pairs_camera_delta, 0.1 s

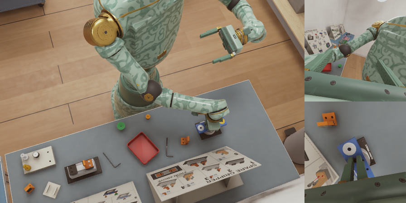R 263 113 1415, -5 40 91, -10 -91 39, 8. L 228 -214 1183, -93 35 -13, -37 -89 26, 110. Base. Camera 2288, 5 -39 -92

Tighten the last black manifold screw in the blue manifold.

R: position x=+2 y=-1 z=+1 rotation rx=-1.4 ry=+11.4 rz=+25.5 grip=-8 | L: position x=+1 y=+0 z=+0 | base forward=+0 left=+0 turn_left=+0.0
